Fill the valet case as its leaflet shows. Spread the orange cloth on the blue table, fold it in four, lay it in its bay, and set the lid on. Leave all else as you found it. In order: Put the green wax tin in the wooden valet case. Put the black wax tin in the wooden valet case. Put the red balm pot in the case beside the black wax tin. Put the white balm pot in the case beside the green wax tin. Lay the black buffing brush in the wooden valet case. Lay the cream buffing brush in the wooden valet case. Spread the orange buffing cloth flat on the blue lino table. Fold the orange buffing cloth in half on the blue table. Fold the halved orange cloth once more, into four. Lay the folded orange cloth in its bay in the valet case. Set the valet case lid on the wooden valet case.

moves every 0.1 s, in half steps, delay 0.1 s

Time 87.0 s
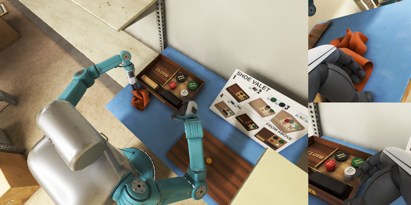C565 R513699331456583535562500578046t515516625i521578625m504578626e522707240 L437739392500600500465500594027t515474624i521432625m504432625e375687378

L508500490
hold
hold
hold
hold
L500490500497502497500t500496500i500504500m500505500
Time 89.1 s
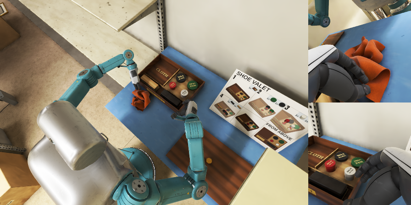C565 R513699331456583535562500578046t515516625i521578625m504578626e522707240 L444735388506599486466515593004t515462624i521444625m504443626e380686378

L498518508500494500500
L500520502
L500520500
L500514500500502500500t500503500i500498500m500498500
L501508496502508500500
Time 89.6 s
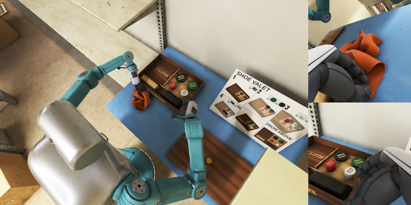C565 R513699331456583535562500578046t515516625i521578625m504578626e522707240 L444740389506599486463515592006t515463624i521443626m504443626e381688377

L501502494503512503500t500505500i500496500m500496500
L501502494503512503500t500505500
L501502494504512501500t500507500i500495500m500494500
L499502494504512501500t500507501
L499502494502514500500t500508501i500495500m500493500
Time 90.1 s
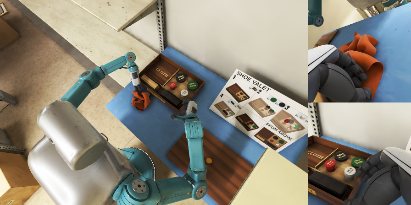C565 R513699331456583535562500578046t515516625i521578625m504578626e522707240 L444740387504599489473512595017t515469624i521437625m504437625e383687377

L499502494502514500500i500497500
L499502494504512501500t500508500i500496500m500496500
L499502494504512501500t500508500
L499502496502510502500
hold
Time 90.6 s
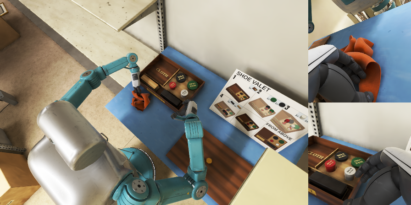C565 R513699331456583535562500578046t515516625i521578625m504578626e522707240 L444740386502600491483509598029t515476624i521432625m504432625e385687376

hold
Lt500499500i500502499m500501500
Lt501493500i500505499m500502500
Lt501489498i500507498m500503499
Lt501490498
Lt500495499i500503500m500502500
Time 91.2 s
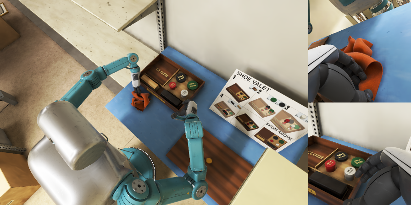C565 R513699331456583535562500578046t515516625i521578625m504578626e522707240 L444740386501600491484509598018t516469623i521438624m504434624e386687376

Lt500500501
Lt499503501i500499501
Lm500501500
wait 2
Lt500501501
Lt500503501i500498501m500499501
L500500498t500505501i500494501m500495501
Lt500507501i500492501m500494501
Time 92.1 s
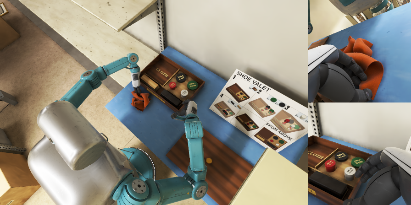C565 R513699331456583535562500578046t515516625i521578625m504578626e522707240 L444740386501600491484509598019t515470624i521437625m504436625e386687376

Li500494500m500495500
Lt500506501
Lt500505500m500498500
Lt500505500
Lm500499500
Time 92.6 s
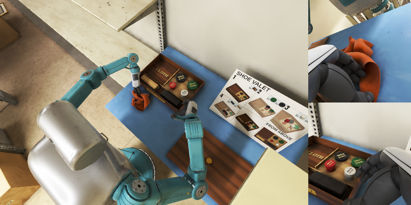C565 R513699331456583535562500578046t515516625i521578625m504578626e522707240 L444740385501600491484509598032t515477624i521430625m504430625e386687376

Lt500504500
Lm500499500
L500502498
hold
Lt501498500i500502500m500501500
Lt501493499i500504499m500503499
Lt501490499i500506499
Lt501493499m500502499
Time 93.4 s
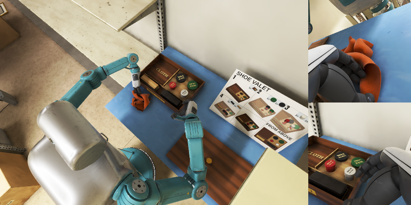C565 R513699331456583535562500578046t515516625i521578625m504578626e522707240 L444740385501600491484509598028t515475623i521433625m504431625e385687376

Lt500497500i500502500m500502500
Lt500501500
Lt499502501
hold
L500498500496504499500t500502501i500499501
L498498500488512497500t500504501i500496501m500498501
L497498497486518497500t500506501i500494501m500495501
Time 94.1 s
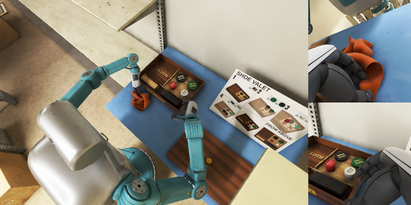C565 R513699331456583535562500578046t515516625i521578625m504578626e522707240 L444740385501599490485510598022t515472624i521435625m504434624e386687376

L497498493490518500500t500506500i500494500
L497500493496514501500t500505500
L498500498500508500500t500504500
L498502498508504500500m500499500
L499506496518504500500
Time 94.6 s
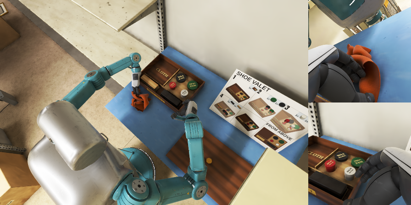C565 R513699331456583535562500578046t515516625i521578625m504578626e522707240 L443739384501599483498517598034t515478624i521428625m504429625e392686375

L499508496524502501500e467496511
L499508496520502500500
L500508498514500501500t500496500i500505500m500505500
L500508500
Lt500495500i500505500m500505500
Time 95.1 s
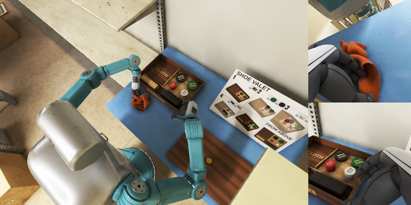C565 R513699331456583535562500578046t515516625i521578625m504578626e522707240 L443740383500600500500500600032t515477624i521430625m504431625e385686377

L500510502t500496500i500505500m500505500
Lt500496500i500505500m500505500
Lt500496500i500505500m500505500
Lt500496500i500505500m500505500
Lt500496500i500505500m500505500
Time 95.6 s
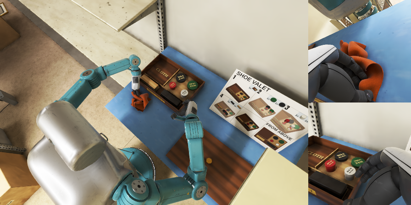C565 R513699331456583535562500578046t515516625i521578625m504578626e522707240 L443740383500600500499500600018t516471624i521437625m504438625e386686377

Lt499496500i500504500m500505500
Lt499496500i500504500m500505500
Lt500496500i500504500m500505500
L498508502t500495500i500504500m500505500
Lt500495500i500504500m500505500
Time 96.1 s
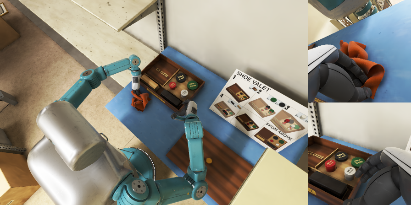C565 R513699331456583535562500578046t515516625i521578625m504578626e522707240 L443740383500600500499500600006t515466624i521444625m504446625e385686377

L500506502t500495500i500504501m500505500
L500506502t500494500i500504501m500505500
L500506502500500500500t500493499i500506499m500506499
L500504502t500492498m500503499
L500500502t501486496i499509497m501505498
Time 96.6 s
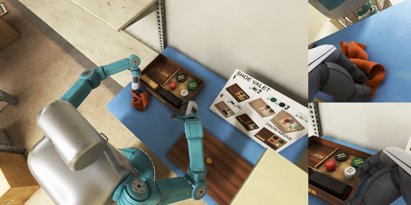C565 R513699331456583535562500578046t515516625i521578625m504578626e522707240 L443740383500600500499500600001t515464626i521448626m504450626e385686377

L500490500t501481494i499512496m501507497
L498478500t501480493
L498466498m501508496
L499458496i497512495
L499458496
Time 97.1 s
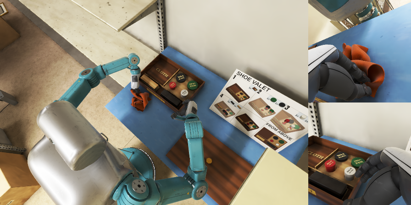C565 R513699331456583535562500578046t515516625i521578625m504578626e522707240 L443735383500600500499500600000t515464626i523449626m504450627e384683378

L499464496m500508496
L500476498
L500488500
hold
L500500500
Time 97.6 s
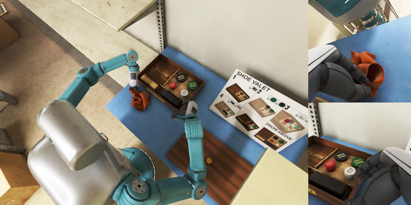C565 R513699331456583535562500578046t515516625i521578625m504578626e522707240 L443728382500600500499500600000t515464626i521449626m504450627e383682379

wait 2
L500494498500494500500
L501486496500488500500
L499474494500478500500
L502466492500470500500
L502460492500466500500
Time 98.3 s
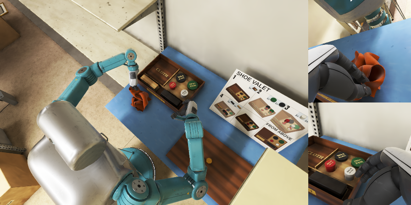C565 R513699331456583535562500578046t515516625i521578625m504578626e522707240 L443725382500600500491500600000t515464626i521449626m504450627e380681379

L502458490498464500500e463484508
L502456490498462500500
L500456490500462500500
L502454490500462500500
L504456491500462500500
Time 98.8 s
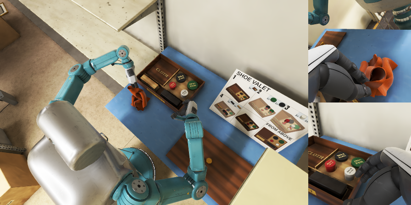C565 R513699331456583535562500578046t515516625i521578625m504578626e522707240 L443714379500600500459500591000t514464626i521449626m504450627e371678381

L504456489498462500500
L503456488498462498500
L503456488500462498500
L504456489500462500500
L506456489500462500500
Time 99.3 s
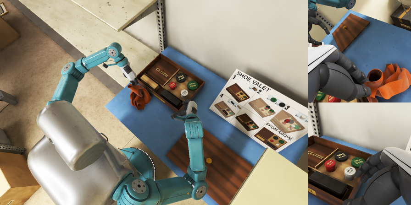C565 R513699331456583535562500578046t515516625i521578625m504578626e522707240 L444701376500600500428500569000t514464626i521449626m504450627e362673382

L506458489498462500500
L507458487498462500500
L507456487500462500500
L507456487500462500500e489470502
L507456487500462500500
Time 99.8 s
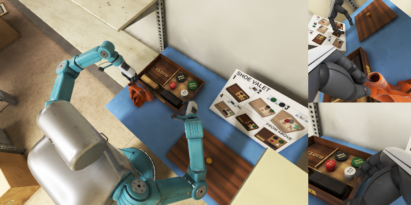C565 R513699331456583535562500578046t515516625i521578625m504578626e522707240 L446691373500600500410500543000t514464626i521449626m504450627e360669382

L507458487500462500500
L507458487500462500500
L509458488498462498500
L509456486498462498500
L507456485500462500500
